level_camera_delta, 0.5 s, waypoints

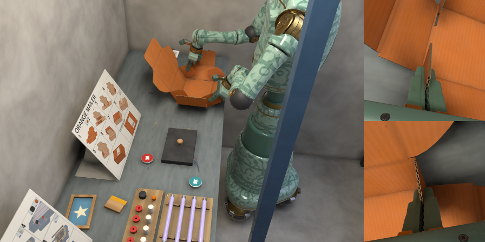R 39 1100 1666, -30 95 2, 15 2 99, 2. L 154 1108 1405, -57 81 14, 12 -9 99, 2. Base. Camera 1968, 0 67 74, 100 -1 0

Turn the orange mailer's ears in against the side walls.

R501500501500499502498 L478500505487506459498
